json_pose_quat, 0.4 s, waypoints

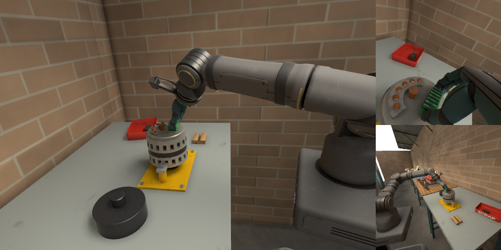R 510 140 159, 39 11 -91, 29 -96 0, 37, tips 13 13 104, 18 63 105, 4 63 105. Camera 203 611 390, 45 -80 -39, -88 -46 -7
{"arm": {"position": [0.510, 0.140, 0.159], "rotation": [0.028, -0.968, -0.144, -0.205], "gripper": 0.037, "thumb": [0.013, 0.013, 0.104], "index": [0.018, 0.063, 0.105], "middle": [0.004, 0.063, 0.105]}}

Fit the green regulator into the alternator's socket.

{"arm": {"position": [0.510, 0.141, 0.141], "rotation": [0.028, -0.968, -0.144, -0.201], "gripper": 0.023, "thumb": [0.018, 0.060, 0.082], "index": [0.017, 0.031, 0.092], "middle": [0.004, 0.045, 0.099]}}
